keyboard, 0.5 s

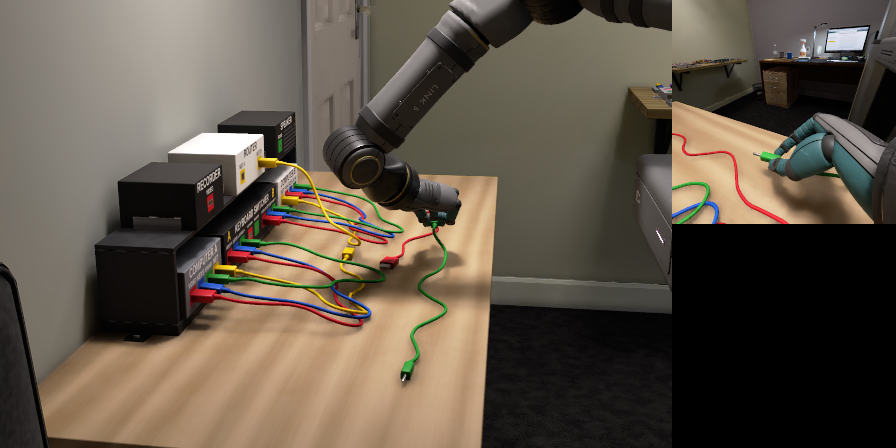R 136 359 1265, 5 70 72, 100 0 -8, 0, tips 13 30 104, 13 48 106, 5 37 54. Base. Camera 1165, 0 28 96, 100 1 0

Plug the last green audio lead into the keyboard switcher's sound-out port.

> a20 r16 s31 q19 x1 middle 0 -1 1
